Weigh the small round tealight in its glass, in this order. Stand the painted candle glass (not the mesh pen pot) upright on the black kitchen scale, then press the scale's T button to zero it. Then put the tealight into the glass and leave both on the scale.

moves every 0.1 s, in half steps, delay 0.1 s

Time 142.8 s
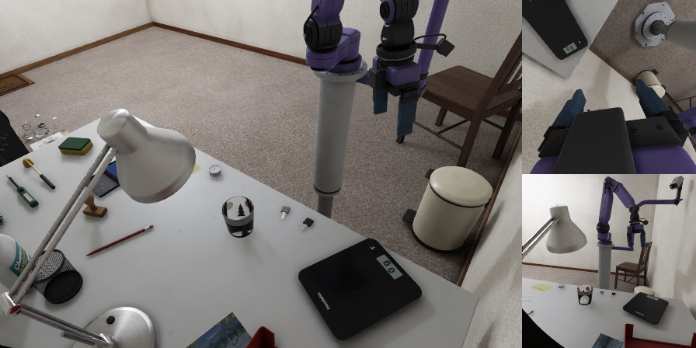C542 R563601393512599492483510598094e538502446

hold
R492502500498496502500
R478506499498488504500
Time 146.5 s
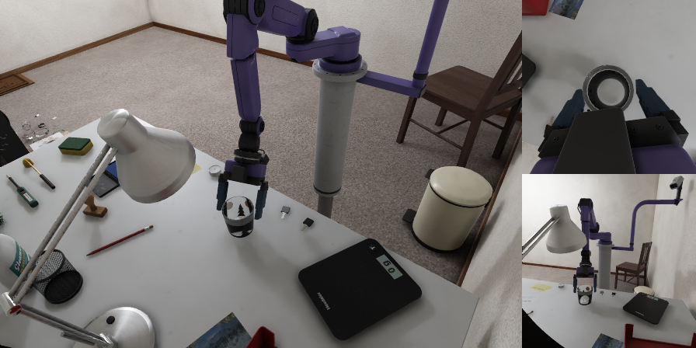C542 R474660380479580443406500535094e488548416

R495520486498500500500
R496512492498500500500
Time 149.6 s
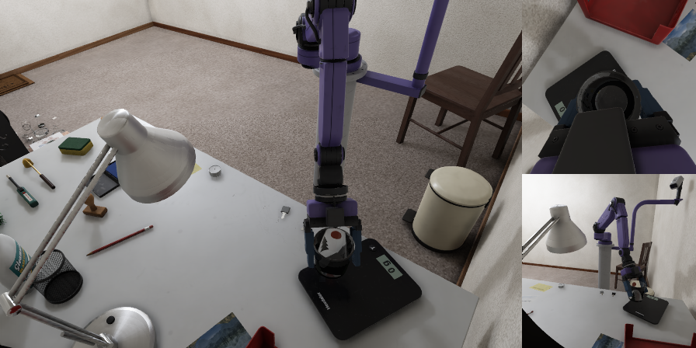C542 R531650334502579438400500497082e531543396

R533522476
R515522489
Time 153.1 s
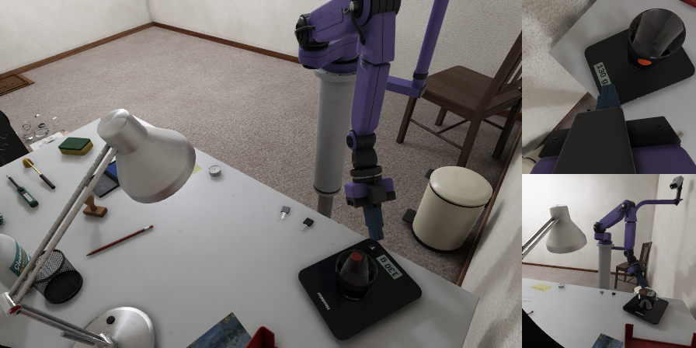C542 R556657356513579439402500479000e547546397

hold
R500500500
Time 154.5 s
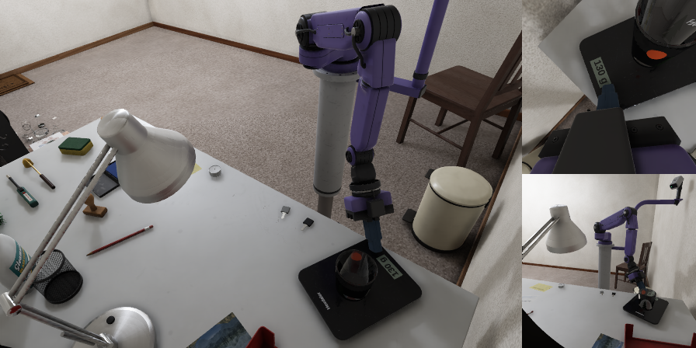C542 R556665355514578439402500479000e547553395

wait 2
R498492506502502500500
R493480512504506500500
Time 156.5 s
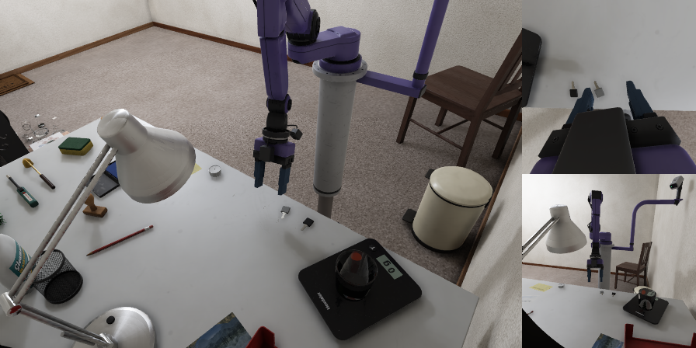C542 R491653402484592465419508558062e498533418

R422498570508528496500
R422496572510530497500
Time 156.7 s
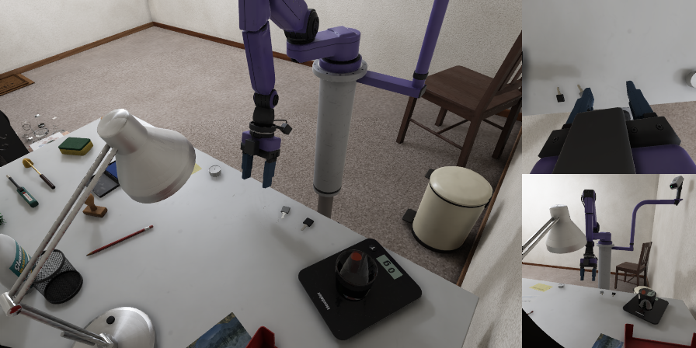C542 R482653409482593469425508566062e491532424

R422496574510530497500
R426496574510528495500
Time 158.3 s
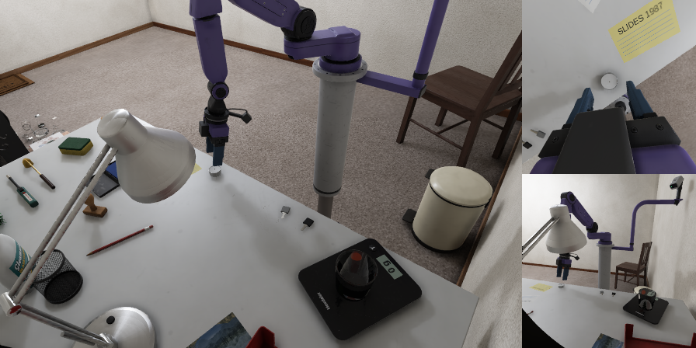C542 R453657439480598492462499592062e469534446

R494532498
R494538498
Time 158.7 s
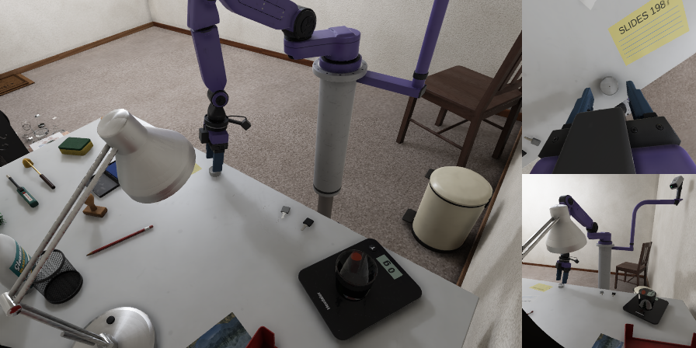C542 R452664438480598492462499592062e466542444

R498520500
R500512500
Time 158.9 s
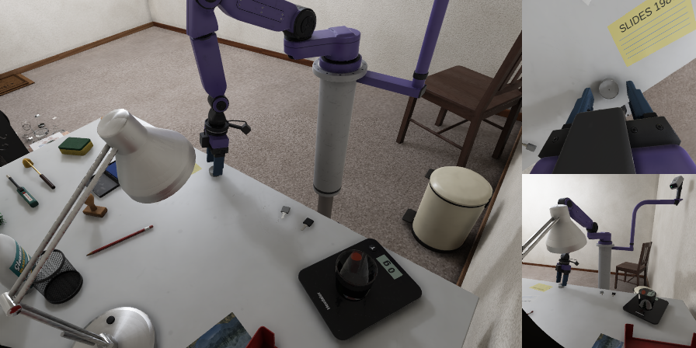C542 R452667438480598492462499592062e465544444

R500504500
hold
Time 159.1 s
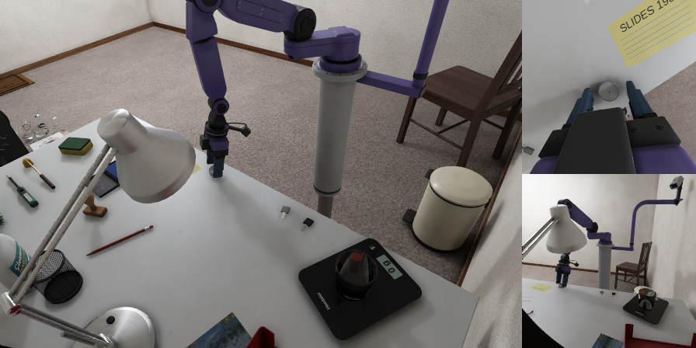C542 R452668438480598492462500592062e464545443

R500500500500500500473
hold
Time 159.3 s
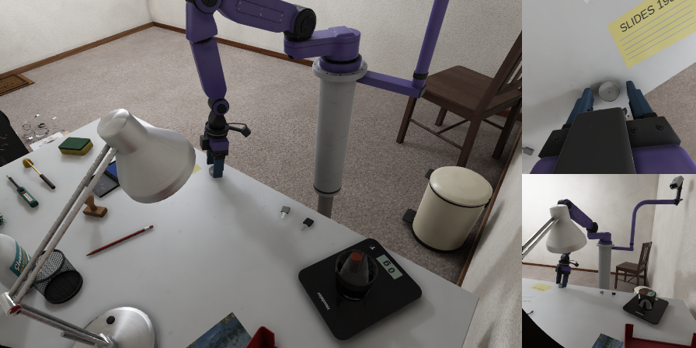C542 R451668438480598492462500592062e464545443

hold
hold
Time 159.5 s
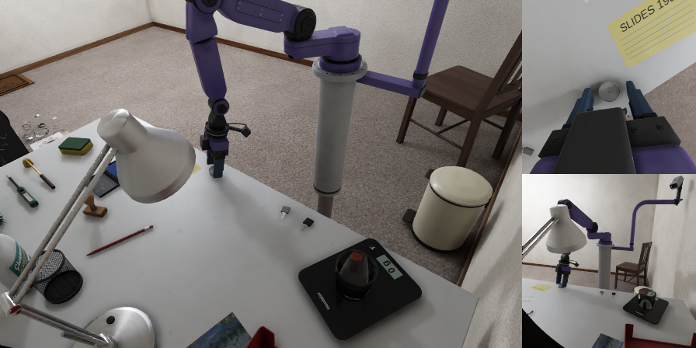C542 R451668438480598492462500592037e464545443

hold
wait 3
R500488500500498500500
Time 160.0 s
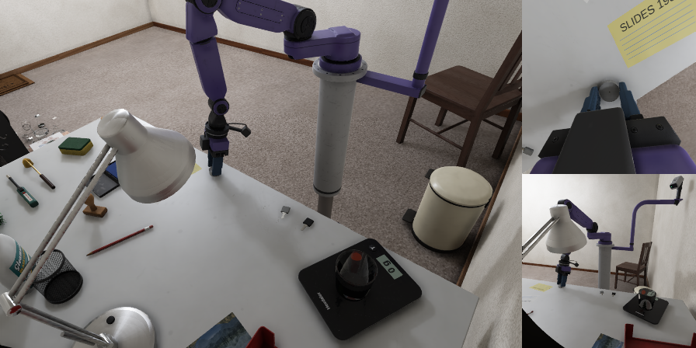C542 R451668438480598492462500592037e464545443

R502472498500494500500
R505458488500486500500
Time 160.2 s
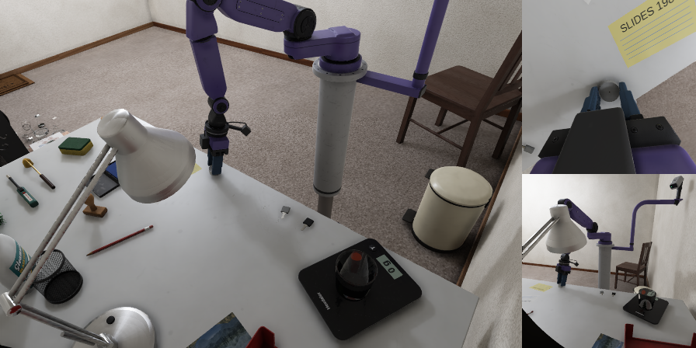C542 R452665438480598492460500592037e465542444

R509450475500480500500
R521454453500476500500
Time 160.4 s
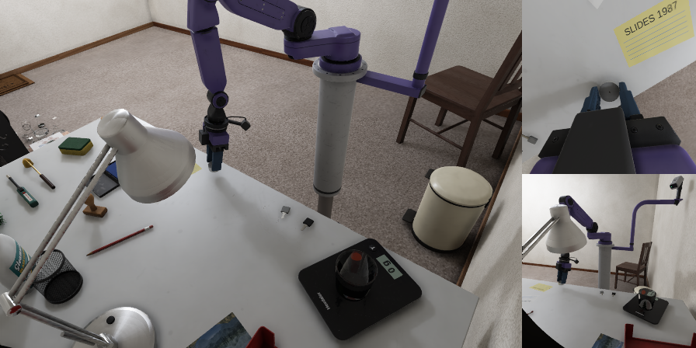C542 R453660435481598490453500588037e469537444

R532466432500472500500
R541476414500470500500
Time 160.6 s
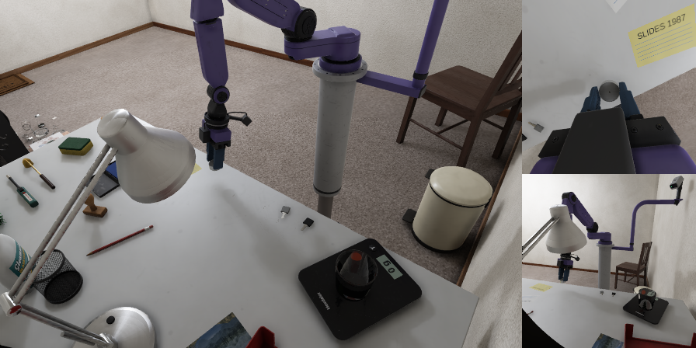C542 R456656428482598488444499583037e474533440

R544482404498470500500
R548484403498468500500
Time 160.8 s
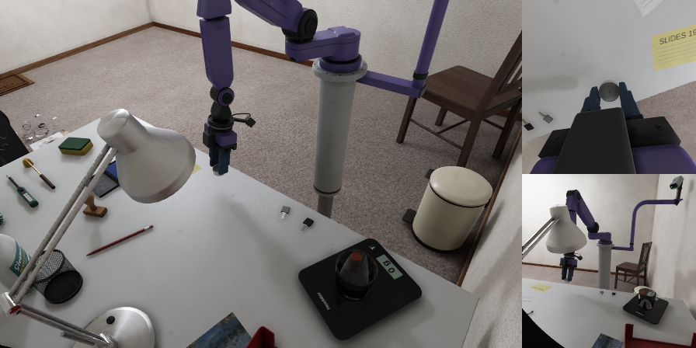C542 R461653418483598486435500576037e479531434

R551484407500468500500
R555482407500470500500
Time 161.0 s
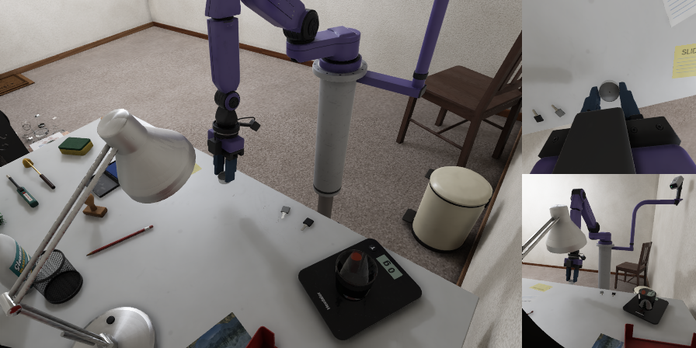C542 R467652407485598484426500567037e485530428

R559482411500470500500
R563482414500470500500
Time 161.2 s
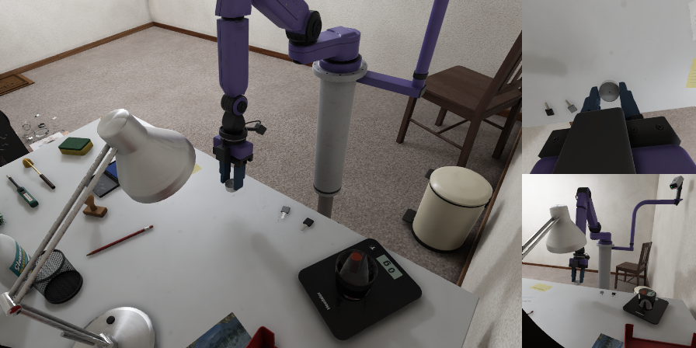C542 R473650397487598483419500558037e491529422

R567482416500470500500
R569482416500472500500
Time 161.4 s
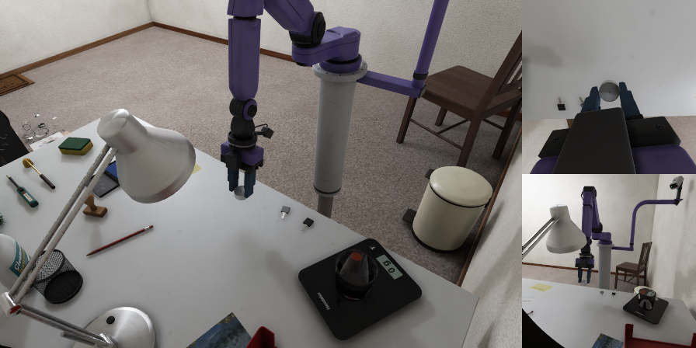C542 R481648388489598481412500548037e498528417

R569482416500472500500
R571482418500474498500
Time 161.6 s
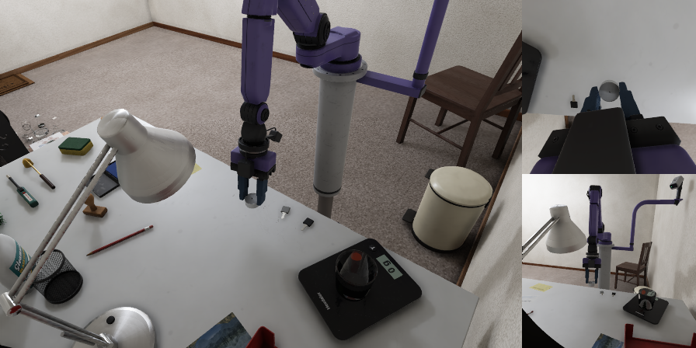C542 R488646379491598480408499538037e504527412

R575482422498476498500
R578482428498476500500
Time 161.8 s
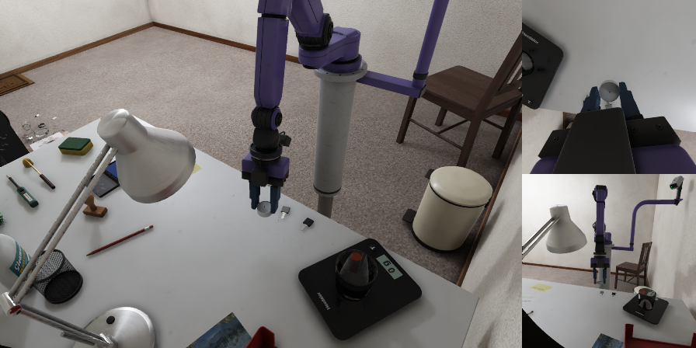C542 R494644372493598480405500532037e507527411

R582482431500476500500
R584480435500476500500
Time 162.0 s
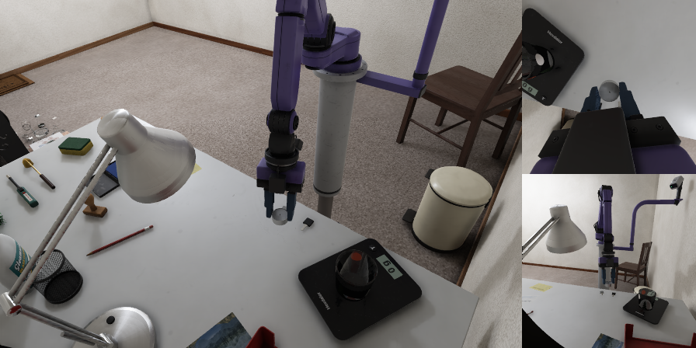C542 R506642362496598479402500521037e517527406

R586482439500476500500
R583486443500476500500
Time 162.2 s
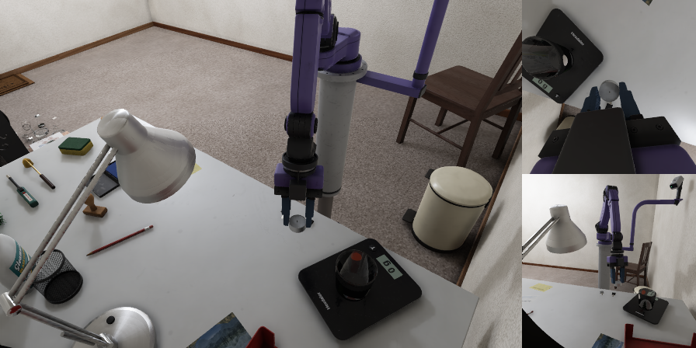C542 R515640355497598479401500512037e523527403

R577490444498478500500
R569496446498480500500
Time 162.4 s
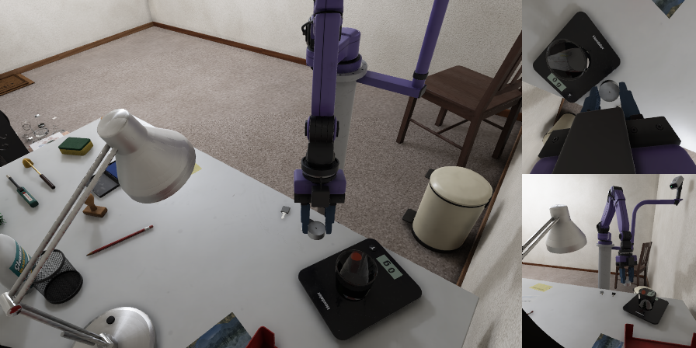C542 R524638349499598478400500503037e529528401

R559502447500482500500
R549508451500484500500
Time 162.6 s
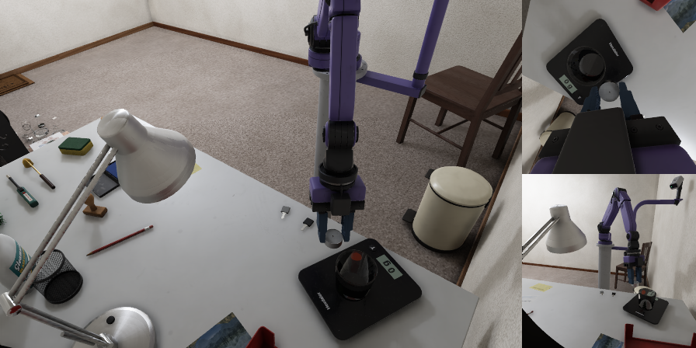C542 R531639343501598479400500496037e533531398

R541510454500486500500
R528508466500490498500
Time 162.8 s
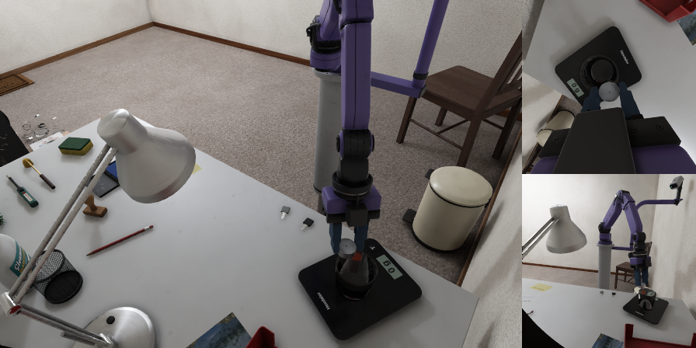C542 R535640338502598479400500490037e536534395

R517506479498494498500
R509504490
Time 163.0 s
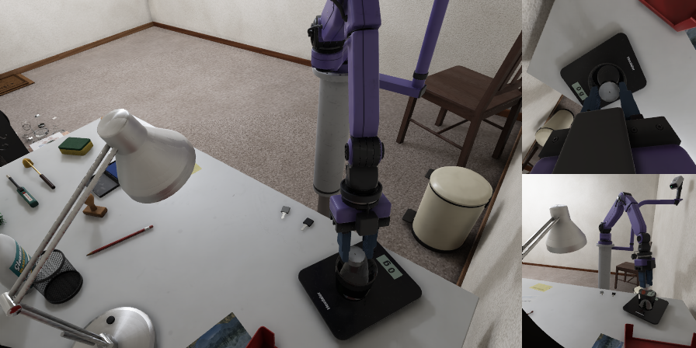C542 R537640336503598479401500488037e536535394

hold
hold
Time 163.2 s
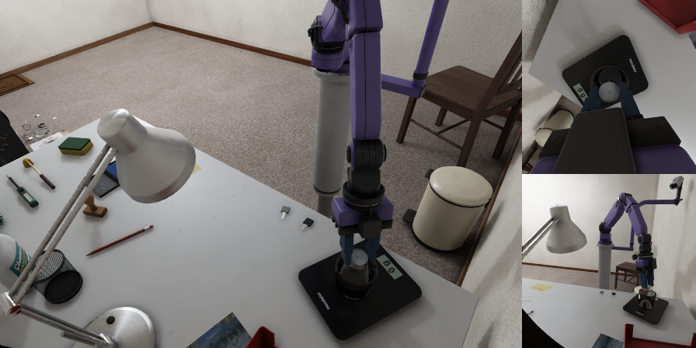C542 R538641335503598478401500488037e537536394

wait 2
R498508500
R500516500502500502500
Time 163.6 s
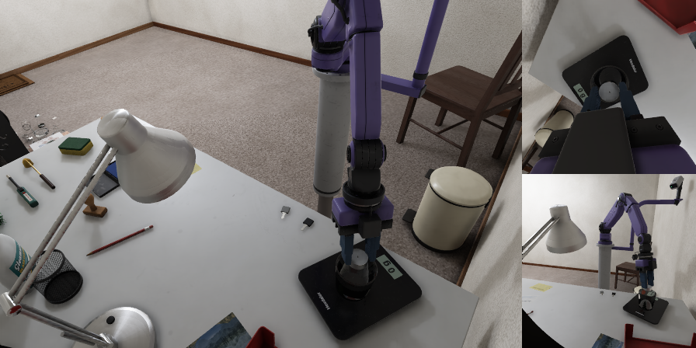C542 R538641335503598478401500488037e537536394

R500524500
R500532498
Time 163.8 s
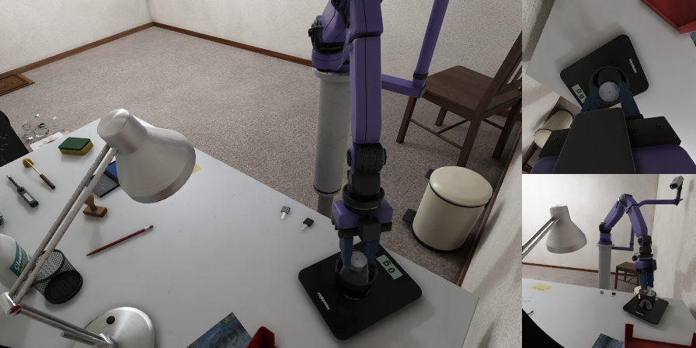C542 R538644335502598479401500488037e537538392

R500532496
R502530496
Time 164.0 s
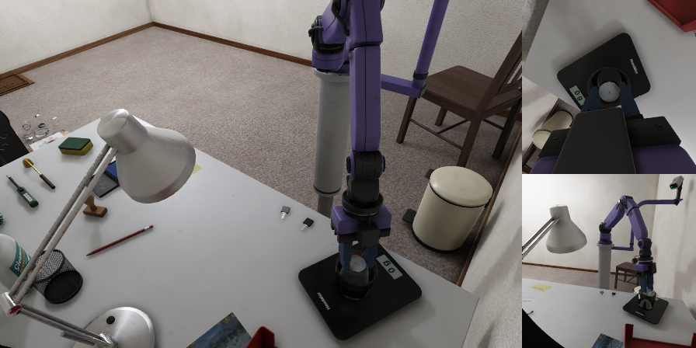C542 R538647335502598479401500488037e537540392

R500526498
R500520498
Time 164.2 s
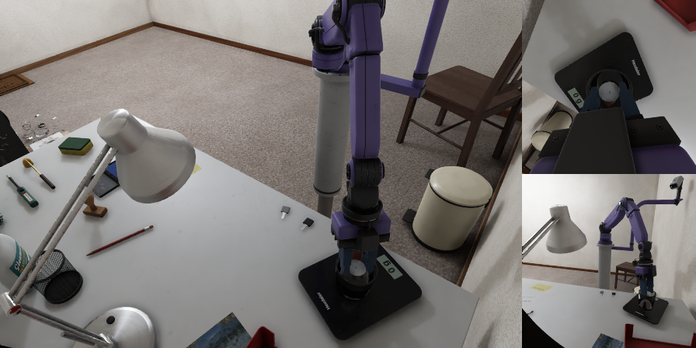C542 R538651334502598479401500488037e537543390

R500514498
R500510498
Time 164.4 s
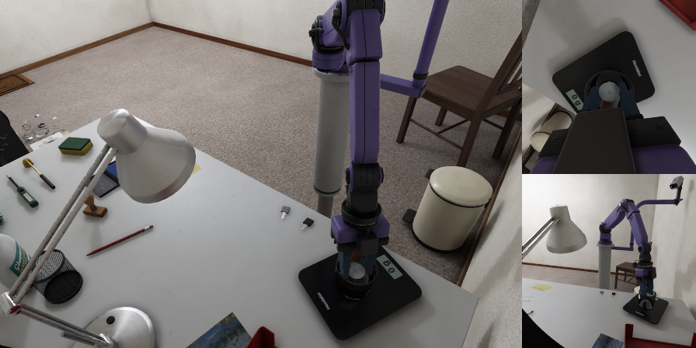C542 R538652334502598479401500488037e537545389

hold
hold
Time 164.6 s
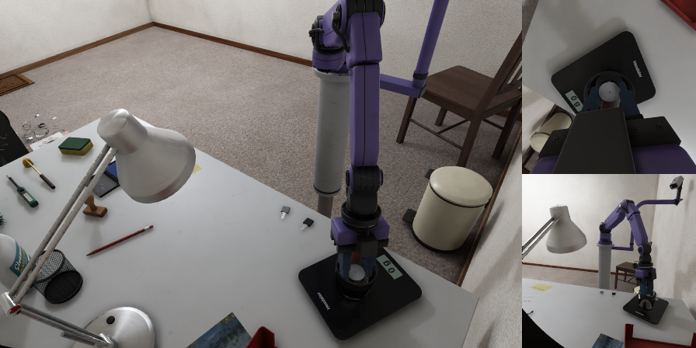C542 R538653334502598479401500488037e537545389

hold
R500500500500500500504
hold
R500496500
R500488502
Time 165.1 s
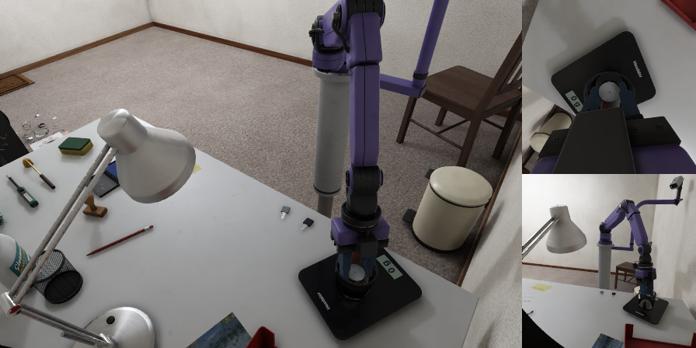C542 R538653334502598479401500488037e537545389

R500476504
R498460506
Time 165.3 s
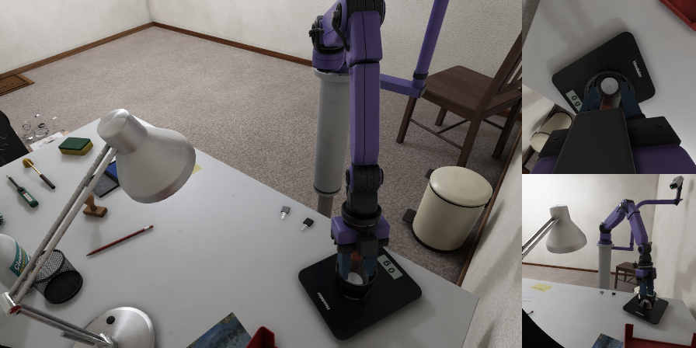C542 R538651334502598479401500488041e537543390

R497446510
R499436516
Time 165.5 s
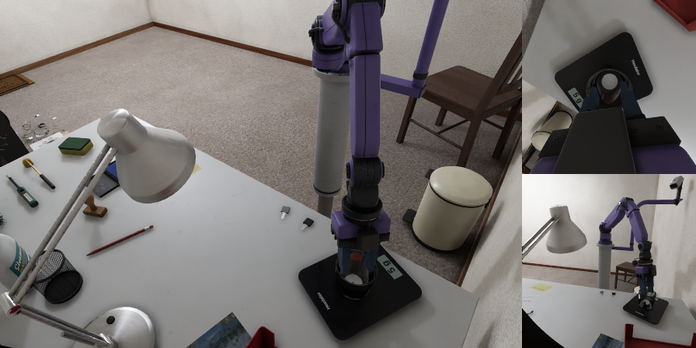C542 R538646335502598479401500488041e537538392

R499428520500500500540
R496424526500500500540
